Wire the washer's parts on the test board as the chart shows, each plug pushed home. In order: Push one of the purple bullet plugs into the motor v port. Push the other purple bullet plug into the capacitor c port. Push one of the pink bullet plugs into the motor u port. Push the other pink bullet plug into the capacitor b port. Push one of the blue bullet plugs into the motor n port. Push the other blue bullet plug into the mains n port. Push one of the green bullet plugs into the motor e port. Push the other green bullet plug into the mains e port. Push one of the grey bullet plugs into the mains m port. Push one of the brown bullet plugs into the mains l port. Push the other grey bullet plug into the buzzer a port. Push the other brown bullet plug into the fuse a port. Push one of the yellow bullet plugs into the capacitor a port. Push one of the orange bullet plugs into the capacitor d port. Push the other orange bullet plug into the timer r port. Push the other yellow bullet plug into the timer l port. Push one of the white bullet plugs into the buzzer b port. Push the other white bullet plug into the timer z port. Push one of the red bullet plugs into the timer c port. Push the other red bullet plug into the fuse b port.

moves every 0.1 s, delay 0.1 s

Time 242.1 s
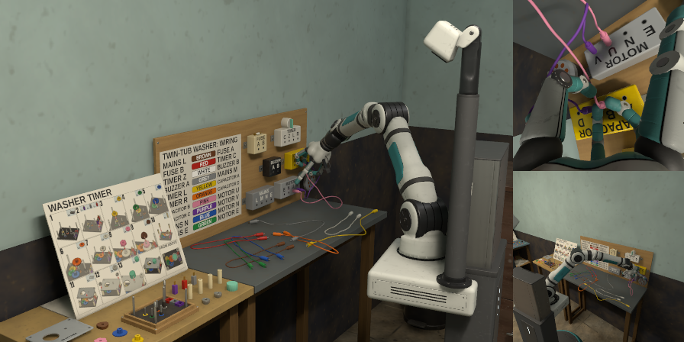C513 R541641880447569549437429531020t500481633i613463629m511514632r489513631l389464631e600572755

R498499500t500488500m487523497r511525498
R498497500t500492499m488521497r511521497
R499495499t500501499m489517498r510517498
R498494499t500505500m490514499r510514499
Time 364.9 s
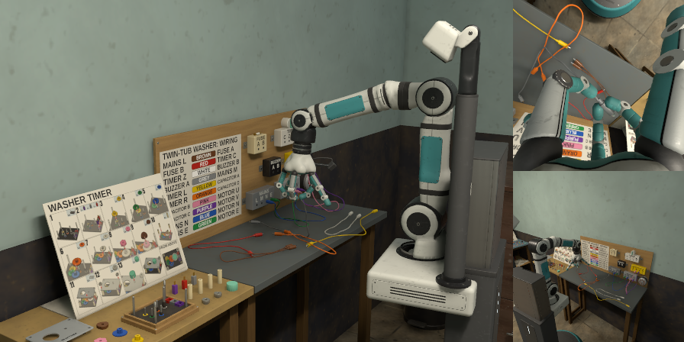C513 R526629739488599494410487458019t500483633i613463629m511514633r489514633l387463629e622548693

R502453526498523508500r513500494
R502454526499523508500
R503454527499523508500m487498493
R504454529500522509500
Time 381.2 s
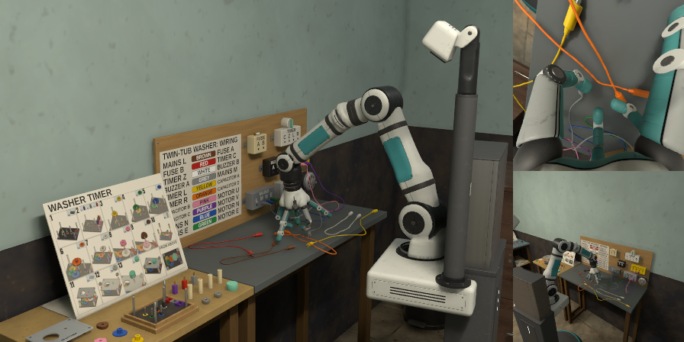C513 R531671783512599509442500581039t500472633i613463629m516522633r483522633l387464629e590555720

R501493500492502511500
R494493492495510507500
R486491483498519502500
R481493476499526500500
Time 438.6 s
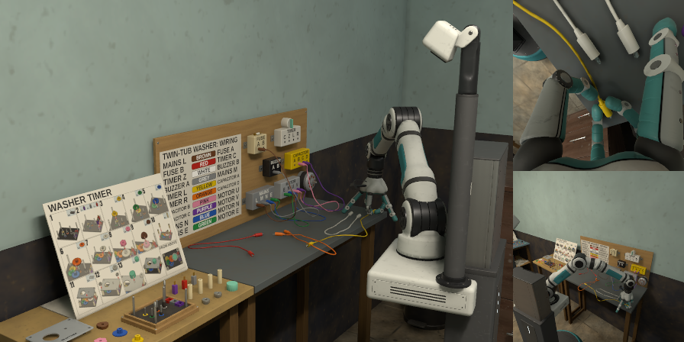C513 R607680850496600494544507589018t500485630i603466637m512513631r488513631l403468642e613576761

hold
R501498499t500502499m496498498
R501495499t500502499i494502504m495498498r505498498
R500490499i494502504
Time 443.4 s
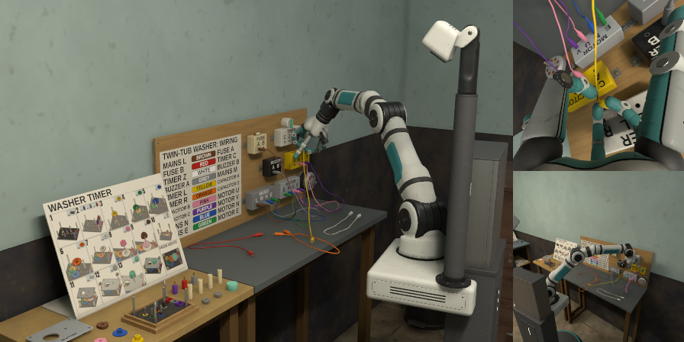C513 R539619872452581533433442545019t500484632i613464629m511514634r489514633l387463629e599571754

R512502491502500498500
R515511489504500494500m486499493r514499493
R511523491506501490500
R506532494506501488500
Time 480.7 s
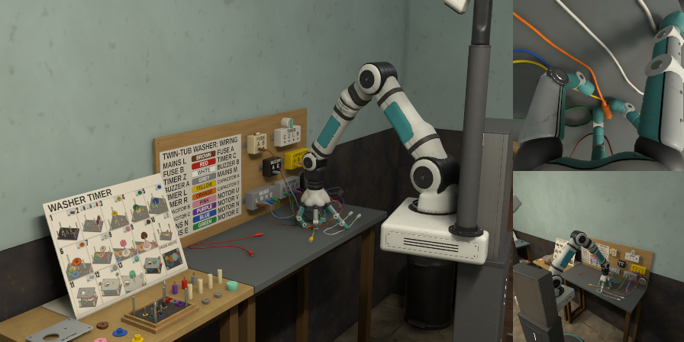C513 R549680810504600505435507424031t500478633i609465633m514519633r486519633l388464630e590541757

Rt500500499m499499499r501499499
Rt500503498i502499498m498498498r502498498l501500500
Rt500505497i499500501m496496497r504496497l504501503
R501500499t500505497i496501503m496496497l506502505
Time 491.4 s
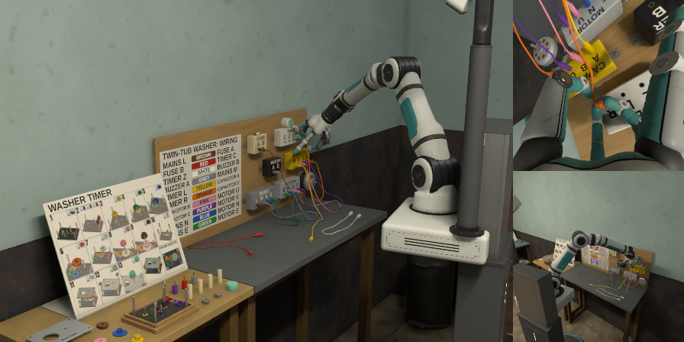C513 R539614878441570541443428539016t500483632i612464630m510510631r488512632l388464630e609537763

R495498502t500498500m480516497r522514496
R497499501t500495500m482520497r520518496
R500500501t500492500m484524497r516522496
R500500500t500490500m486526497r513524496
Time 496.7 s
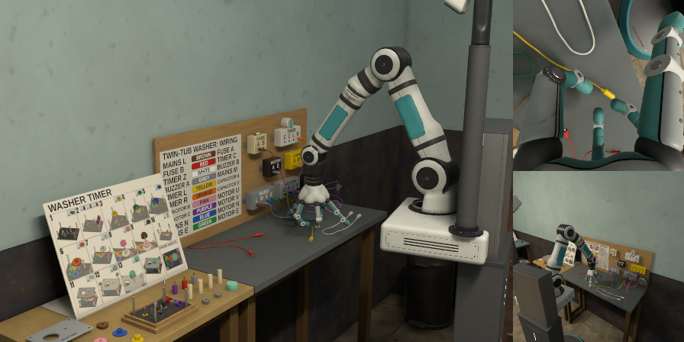C513 R544668778504600506452507412039t500473632i608465633m516522632r484522632l388464630e596528736

R499518499
R500522498500499500500
R500521499500499501500
R501516499
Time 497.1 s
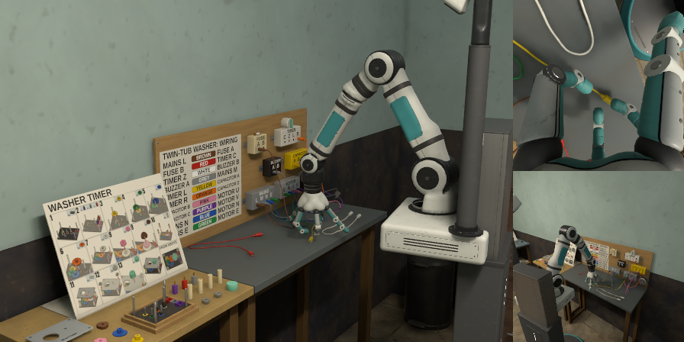C513 R544677778503600506454507412039t500473632i608465633m516522632r484522632l388463630e590532739

R501511500
R501507500
R501504500
hold
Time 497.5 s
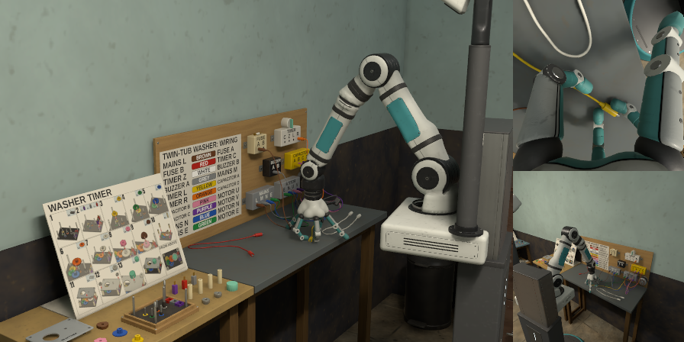C513 R543680778503600506454507411038t500473632i608465633m516522632r484522632l388463630e588533741

hold
Rm500501501r500501501
Rt500503500i505498496m498498501r502498501
Rt500507500m496495501r504496501
Rt500509501m494493501r506493501
Rt500504500m497497500r503497500
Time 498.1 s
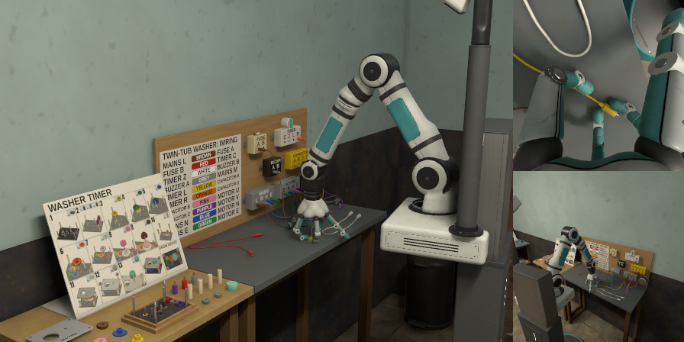C513 R543680778503600506454507411033t500476632i611464631m515520632r485520632l388463630e588533741

Rt500504500m497496500r500501500
Rt500501499i499500501m498499499r502499499
Rt500503497i495502504m497497498r503497498l502501502
Rt500504496i494502505m496496497r505495497l505502505
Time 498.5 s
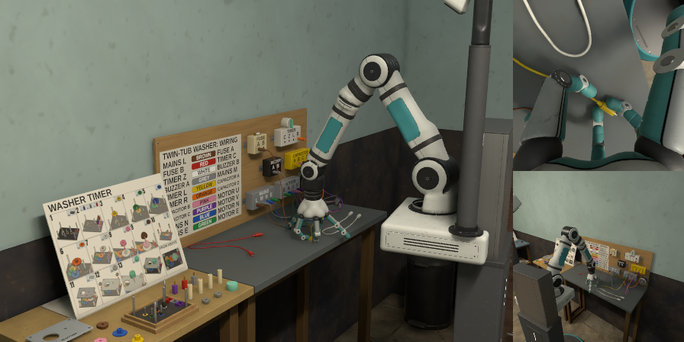C513 R543680778503600506454507411023t500482632i613463629m512515632r487517632l388463630e588533741

Rt500504498i494502505l508503507
Rt500502499i494502505l507502506
Rt500501500i494502505l507502505
Rt500501500i494502504r504498499l506502504
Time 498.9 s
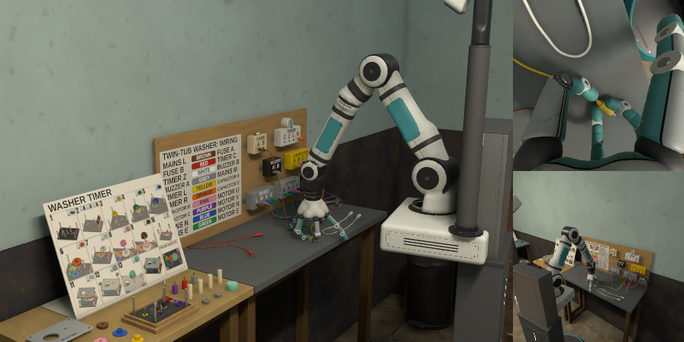C513 R543681778503600507454507412017t500486629i604466636m512513631r488513631l394466635e588533741

R502499500i494502504l505502504
R502497500t500501500i494502504m496498499l506502504
R501493500i493502504r505498498l506502504
R501488500t500501500i493502504
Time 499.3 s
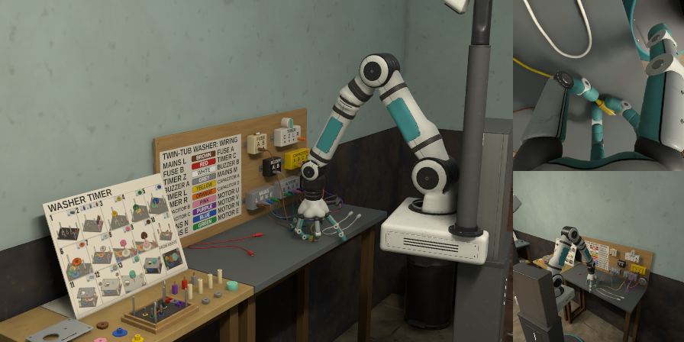C513 R544680778503600507454507411016t500486630i598468640m512512631r487512632l397467638e589533741

R501483500t500496503i514496490m498502501r503502501l488496490
R501479500t500495504i516495489m497503502l488496491
R501479500r504502501l489496491
R500482500t500499501i508497493m496502500r504502500l495498495
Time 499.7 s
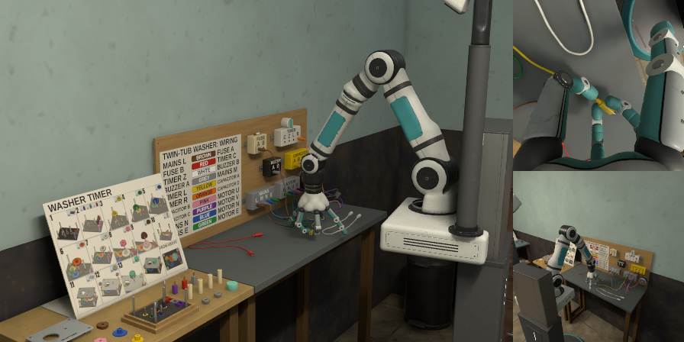C513 R544672778503600507454507412020t500483633i607465634m512514634r487514633l391465632e594529737

R500488500r505501499
Rt500501499i503499497m495500498l497499497
Rm495499498r505500498
Rr506500498l496499496
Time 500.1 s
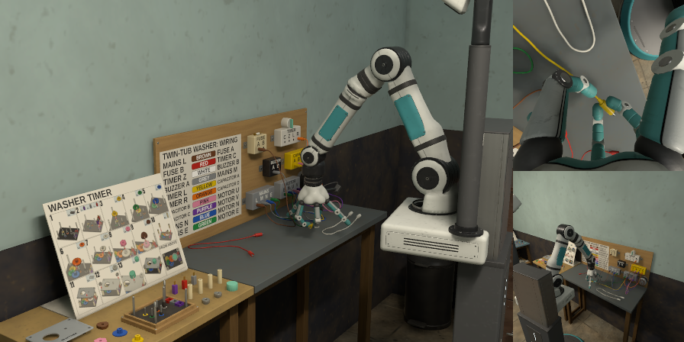C513 R544668778503600506454507411021t500482633i612463629m512516634r488515634l390464632e596528736

Rm494498497r506500497
Rr506499497l497499497
R505491502499503500500r506499497
R512477505498507501500m493498496r507499497
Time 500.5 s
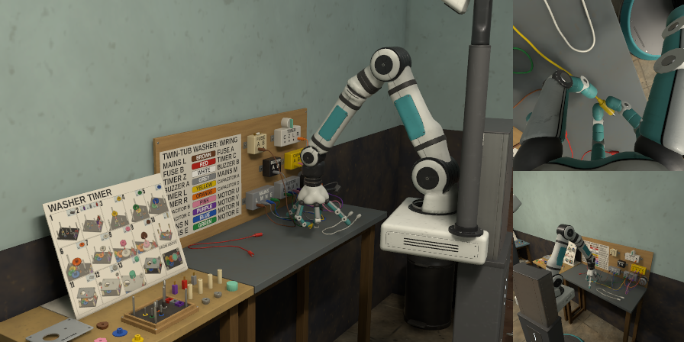C513 R544668778503600506454507412021t500483633i613463629m512515634r488515634l389464631e597528735

R518465511497512502500m493497496
R522459517495518503500
R522459524494522505500m493497496r507499496
R520461529494524506500m492497496r508499496
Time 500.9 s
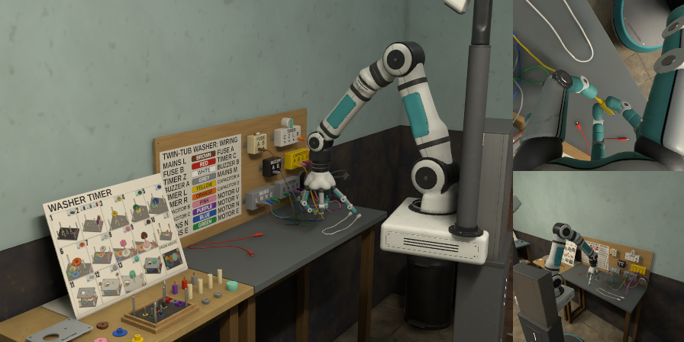C513 R550655782501600501439502421020t500483633i613463629m512515633r488514634l388464630e606524732

R518464532494525506500
R515468534494526507500
R512471537495526508500m491497495
R510473539496526509500r509499496
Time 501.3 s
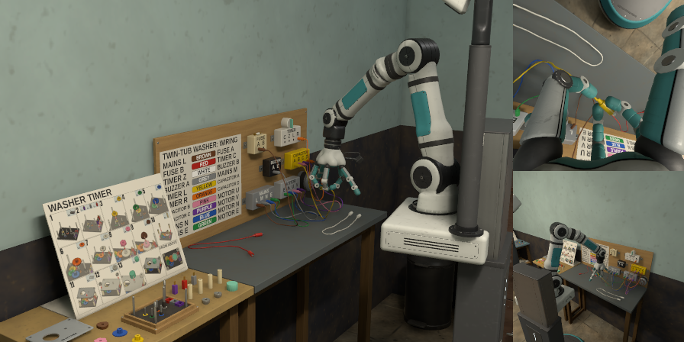C513 R557639796489599494414488450020t500483633i613463629m512514633r489514633l388464630e614522731

R507475540497526509500
R504477541498526509500
R500479542500525510500m491498495
R497481544501525511500m490498495
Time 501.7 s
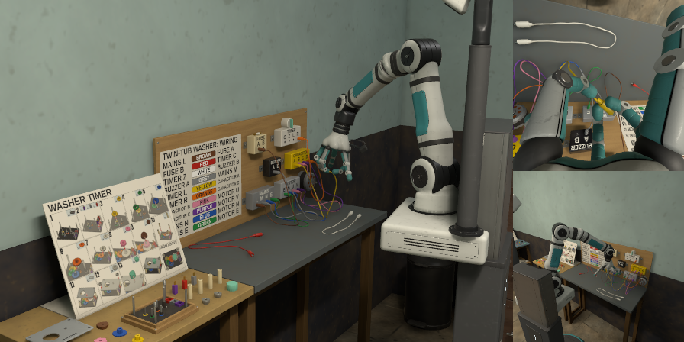C513 R559627816472596497404472492019t500483633i613463629m511514633r489514633l388464630e617523736

R493483545501525511500r510499496
R490485546502524510500
R486489547503523510500
R482492548504522510500
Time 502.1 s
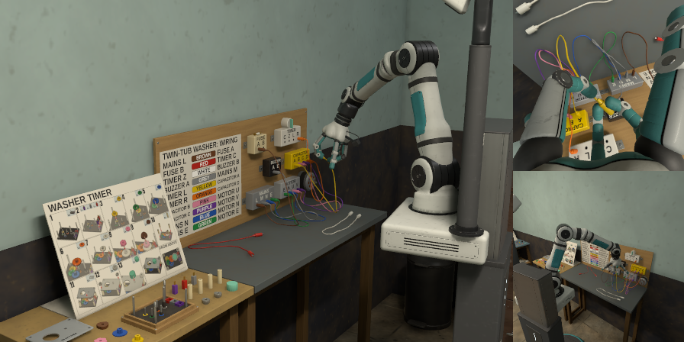C513 R555620836459590512413457526019t500483633i613463629m511514633r489514633l388464630e616525743

R477497547505520508500m489498495r511499496
R472502545505516506500
R470507538504512505500
R472511529503507503500r511499495
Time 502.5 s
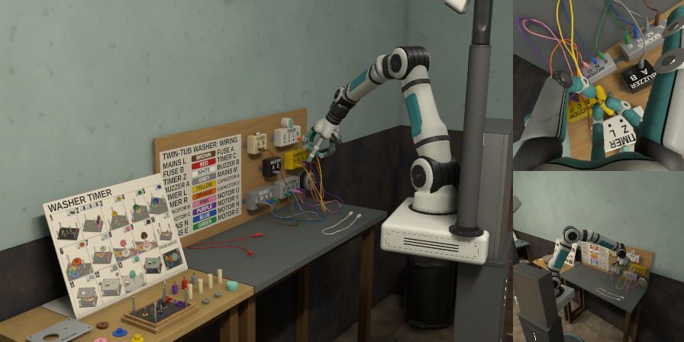C513 R544620857455585528429447545019t500483633i613463629m511514633r489514633l388464630e610531754

R477509519502503502500m488498495
R484504511r512499495
R490500505
R493498504
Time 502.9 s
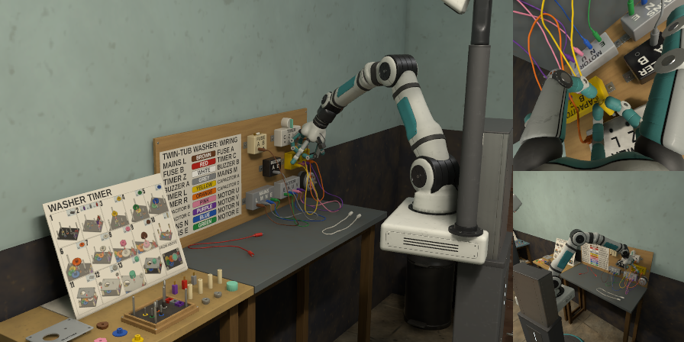C513 R536623865454583531432445548019t500483633i613463629m511514633r489514633l388464630e606535759

R495498503
R497497501m487497494r512499494
R500496498r513499494
R502494497
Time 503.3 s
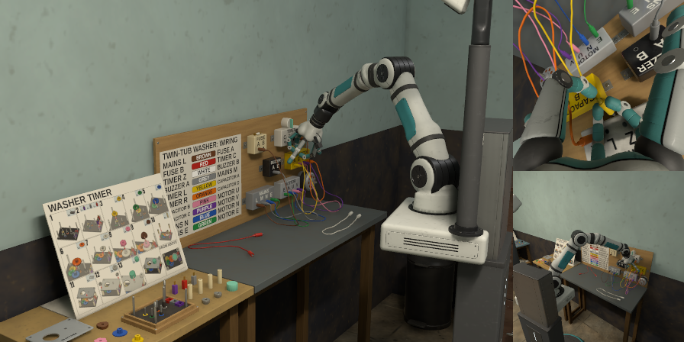C513 R533623867454583532432444548019t500483633i613463629m511514633r489514633l388464630e604536760

R502492497501500501500m487498494
R502491496502500502500
R502490496
R501489497501500501500
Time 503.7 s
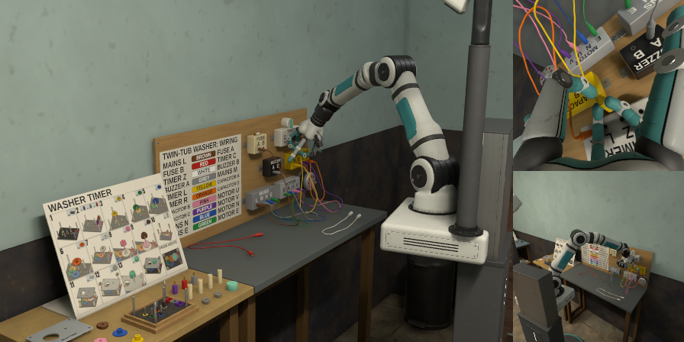C513 R534620865453582533433443547019t500483632i613463629m511513633r489514633l388464630e606535758

R502491497501500501500t500500501m487499493r514499493
R504494495
R511494497504500498500t500499502
R519492502511500492500m486500493
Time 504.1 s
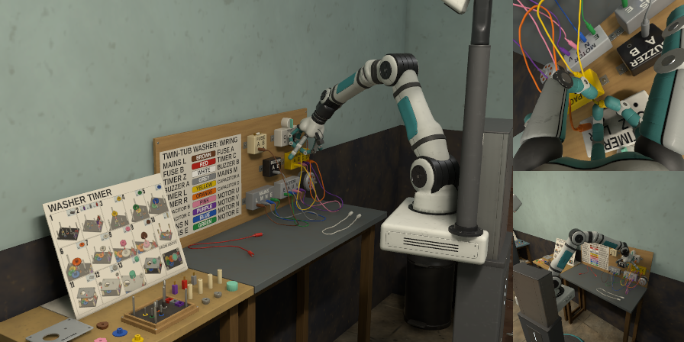C513 R534618864452581533433442547018t500484632i613463629m511513633r489514633l388463630e606534757

R518493505510500486500r514498492
R511494508503502482500
R505496508499503485500m486500493r515497492l499500499
R502498504499502492500
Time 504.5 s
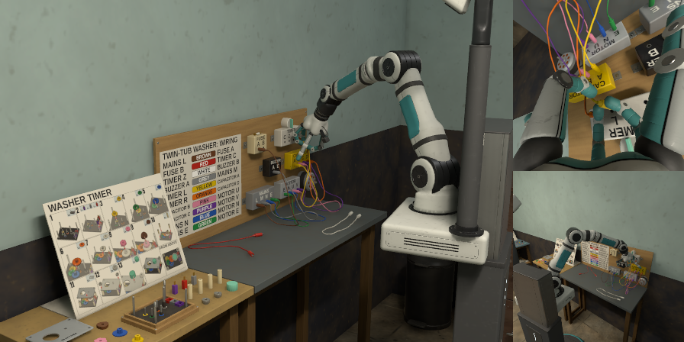C513 R541615868470586542422453542019t500483633i613463629m511513633r489515633l388463630e605533755

R502499500r515497492
Rm485501493r515497491
Rr515496491
Rt500500499
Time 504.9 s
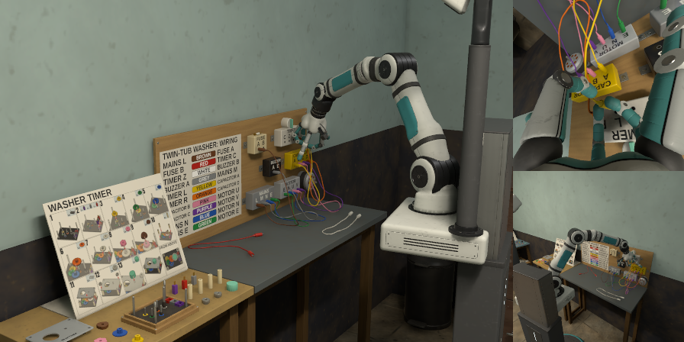C513 R542615868474587542421456543019t500483633i613463629m511513633r489515633l389464631e605533755

hold
R500499498
hold
Rm484501493r516495490
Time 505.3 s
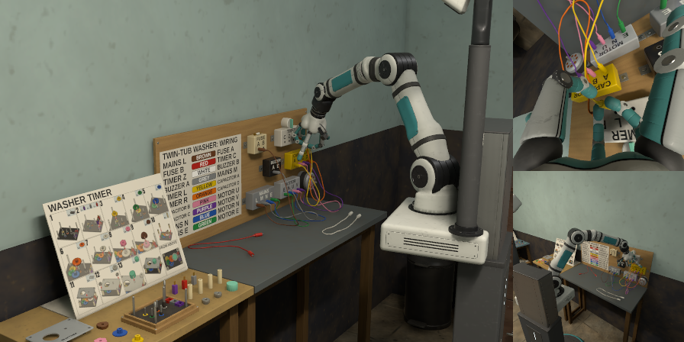C513 R542615868474587542421456543019t500483632i613463629m511513632r489515633l389464631e605533755

hold
hold
R501499499m484502493
hold
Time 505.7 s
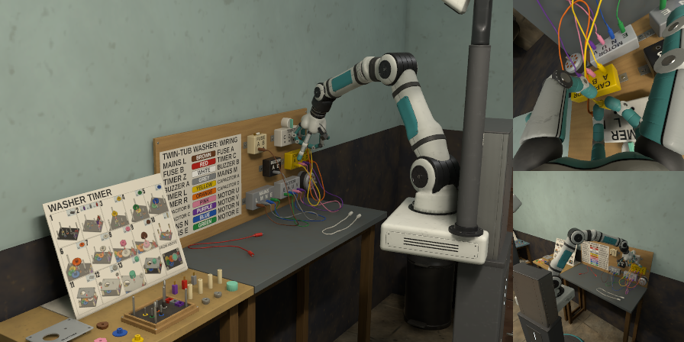C513 R542615868474587542421456543019t500483632i613463629m511513632r489515633l389464631e605533755

hold
Rm483502493
Rr516494489
R498497501r517494489
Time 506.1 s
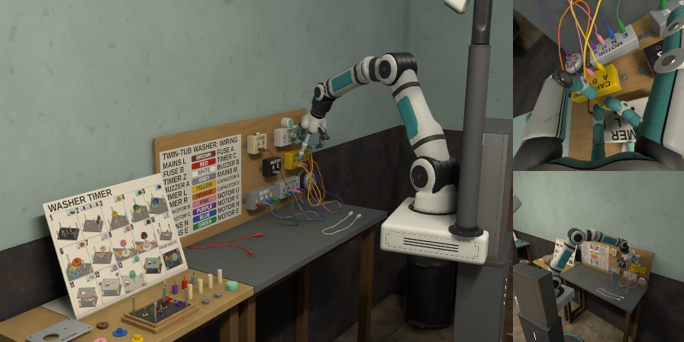C513 R542615868474587542421456543019t500483632i613463629m511514632r489515633l389464631e605533755

R494494503501502501500t500500501
R492494504
R493497503r517494489
R494499503501499502500m483502493
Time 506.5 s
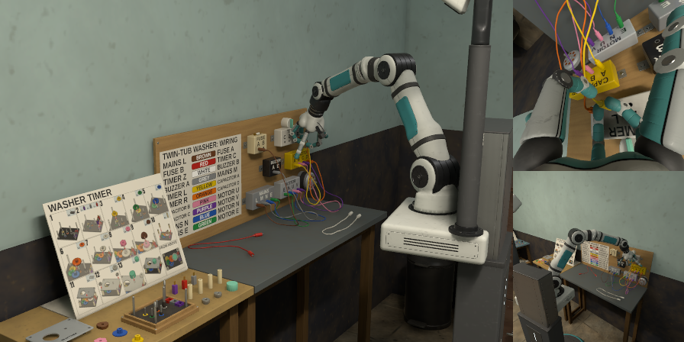C513 R539614869474587543422455544019t500483633i613463629m511514632r489515633l389464631e604534756

R496499502503498506500r517493489
R496497502504497509500
R495497502505497511500m482503493
R496497502504498509500m482503494r518497490
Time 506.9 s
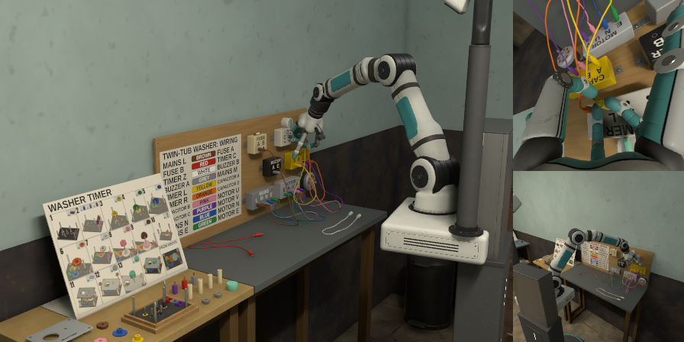C513 R537614870465582545425447540016t500483633i613463629m511512632r489511632l389464631e605533756

Rm482504494
Rm482505494r518499491
Rr519500491
hold
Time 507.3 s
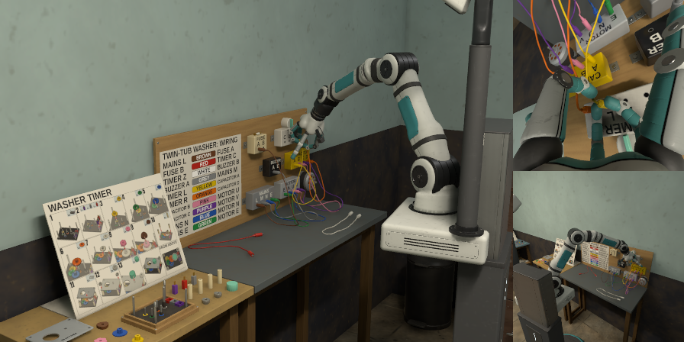C513 R536614871460579546428442538016t500483633i613463629m511512632r489511631l389464631e606533755

Rm482506495r519501492
R497497502502499504500
R495497503504497509500m481507495r520502492
R495497504505497511500r520503492
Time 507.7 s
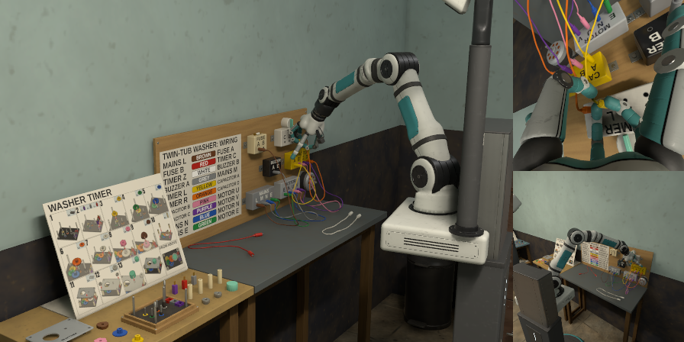C513 R536614871455576547431437535016t500483633i613463629m511512632r489510631l389464631e607533755

R494496505505498510500m481508495r520504493
R494496505503499507500r520505494
R494496505m480509496r519506495
R495497504r520507494
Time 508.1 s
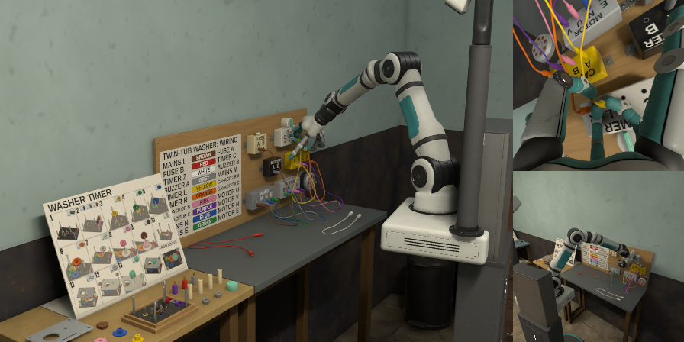C513 R534614872447570549436430531016t500483633i613463629m511512631r490510630l389464631e608533756

R495498504t500499500m479509496r520508495
Rm479510496r520509496
Rr520510496
R495499504m478511496r520511497
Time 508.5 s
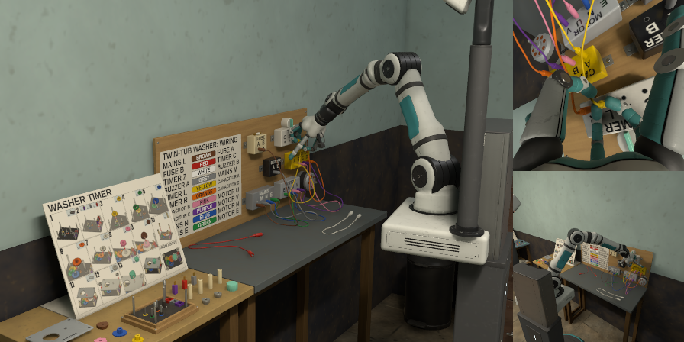C513 R534614872447569549436429531016t500482633i613463629m511512631r490510630l389464631e607533756

Rt500501499r520511497
Rr521512497
Rm478512497r521513498
Rt500499500m478513497r520515498
R497499502t500495500m480517497r518519498
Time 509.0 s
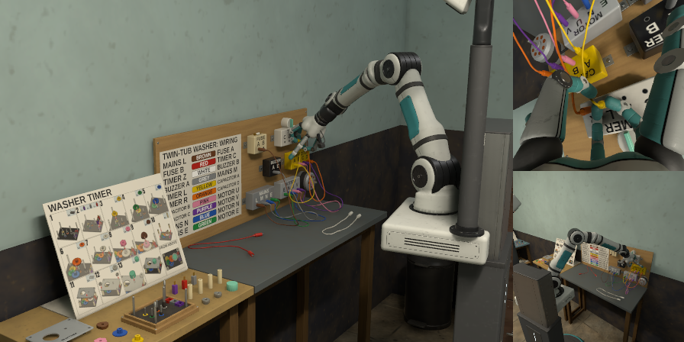C513 R534614872447569549437429531017t500482632i613463629m511512631r490511630l389464631e607533756

R499500500t500491500m483521497r515523499
R499500500t500487500m486524497r512526498
R499499500t500492500m488522497r512524498l498499498
R499497500t500497500m488520497r511521498
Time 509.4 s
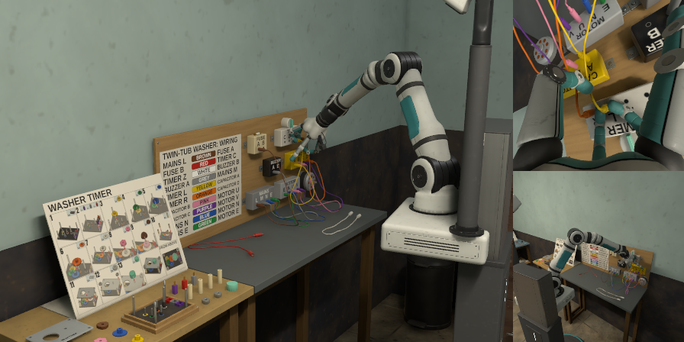C513 R536616871447569549437429531040t500470632i613463629m511524631r488524631l388464630e608532756

R499495500m489517498r512519498
R499495500m490514499r510515500
R499495500m491512499r510512500
R499494499m491510500r509510501
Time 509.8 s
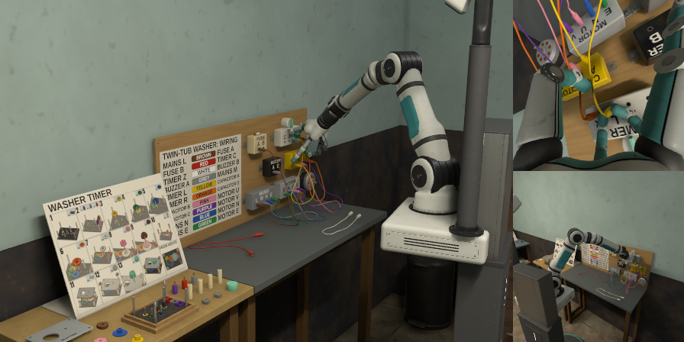C513 R537617871447569549437429531048t500470632i613463629m511531631r488531631l387463629e608532755

R499494499t500501500m492508500r508508500
R500493498m492506500r508506500
R503493497m493505500r508505500
R507491493499500502500m494503500r508503500
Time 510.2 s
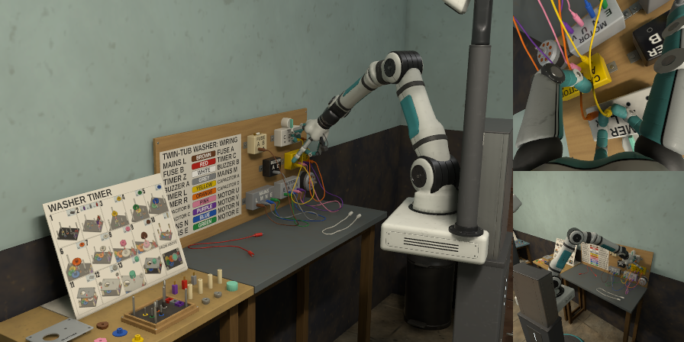C513 R538617870447569549437429531050t500471632i613463629m511533633r487533634l387463629e609531754

R512489489497500504500m494501499r507501499
R517489486494500505500m494498498r507498497
R520491483492500506500t500497500m504497500r497497500
R524494482492500503500t500500501m509492499r491492499
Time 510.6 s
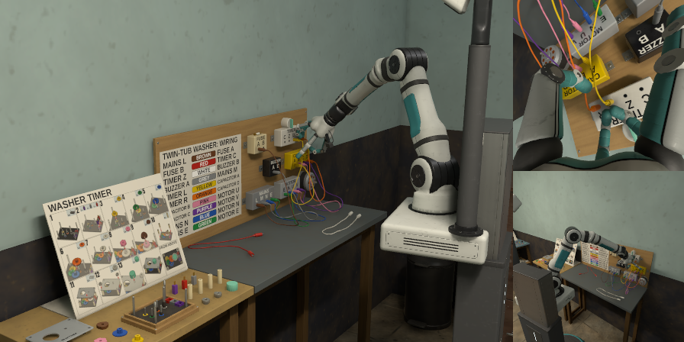C513 R543613866443569544441428536049t500471632i613463629m507533633r492534633l387463629e612529751

R528494480494500498500t500501500m508491499r492491499
R531498478495504494500m504493499r496493499
R533504478494509492500t500497501m502498500r498497500
R534513478491515491500t500499500i499501501m500497500r501497500l501500501
